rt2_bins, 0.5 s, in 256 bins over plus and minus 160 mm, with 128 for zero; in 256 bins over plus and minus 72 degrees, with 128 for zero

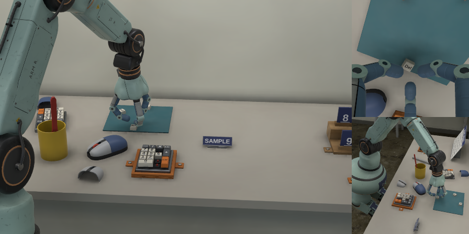R 473 -189 832, 10 -4 -99, -2 -100 4, 24, tips 0 -20 132, 18 10 133, -17 10 133. Base. Camera -994 -470 1592, 89 10 -45, 11 -99 0

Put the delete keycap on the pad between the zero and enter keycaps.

0 130 128 122 132 137 128 212 128 128 128 128 128 128 128 128 128 128 128 128
